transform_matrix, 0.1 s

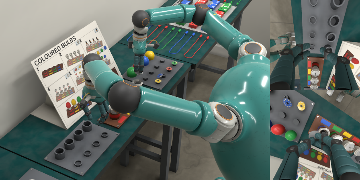R 546 -148 109, 2 1 -100, -49 87 0, 0, tips 0 -8 146, 12 8 148, -12 5 145. L 531 234 107, -1 0 -100, 100 -2 -1, 26, tips 0 22 146, 12 -21 147, -12 -21 146. Base. Camera -173 1337 1143, 36 -74 -57, -89 -45 2
right matrix: -0.873 -0.488 0.018 0.546 -0.488 0.873 0.009 -0.148 -0.021 -0.001 -1.000 0.109; gripper: 0.000; thumb: 0.000 -0.008 0.146; index: 0.012 0.008 0.148; middle: -0.012 0.005 0.145
left matrix: 0.018 1.000 -0.009 0.531 1.000 -0.018 0.004 0.234 0.004 -0.009 -1.000 0.107; gripper: 0.026; thumb: 0.000 0.022 0.146; index: 0.012 -0.021 0.147; middle: -0.012 -0.021 0.146
base: 0.000 0.000 0.000

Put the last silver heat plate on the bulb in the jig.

right matrix: -0.873 -0.488 0.025 0.536 -0.487 0.873 0.010 -0.120 -0.027 -0.003 -1.000 0.102; thumb: 0.000 -0.004 0.144; index: 0.012 0.002 0.145; middle: -0.012 0.006 0.146
left matrix: 0.018 1.000 -0.008 0.531 1.000 -0.018 0.003 0.234 0.003 -0.008 -1.000 0.107; index: 0.012 -0.022 0.147
